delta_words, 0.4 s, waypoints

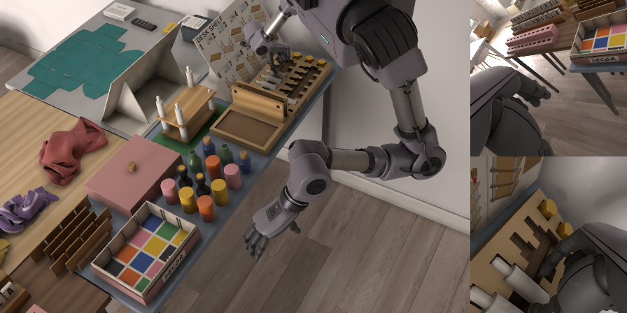R 53 1311 1628, 19 94 -29, 58 13 80, 21, tips 15 22 124, 23 71 126, 5 43 74, -11 40 66, -27 37 59. L -7 1055 671, 8 100 -5, 97 -7 23, 96, tips 15 12 123, 26 -105 124, 5 -106 125, -16 -106 122, -40 -102 103. Base. Camera 1377, -7 75 66, 100 9 0

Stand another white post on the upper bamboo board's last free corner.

R left 1 down 5 away 1 tipaway 1 close 9t500508499i499492499m500500500r500499500l500500500 Lt500500500 B500500500
